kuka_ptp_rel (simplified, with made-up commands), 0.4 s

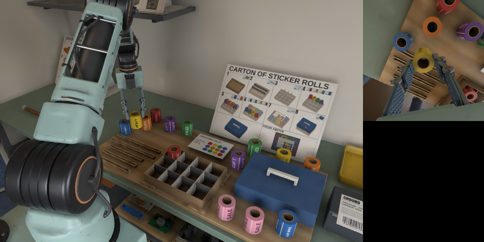R joints -23 51 19 75 -18 57 -1, 529 342 136, 1 0 -100, 73 -69 0, 46. Torso joints 381. Base. Camera -111 -341 664, 69 49 -53, 57 -82 -3

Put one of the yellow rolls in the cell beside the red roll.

PTP_REL {A1 9.30, A2 -9.71, A3 2.43, A4 13.19, A5 0.36, A6 -3.03, A7 -4.46}
GRIP(34.6)
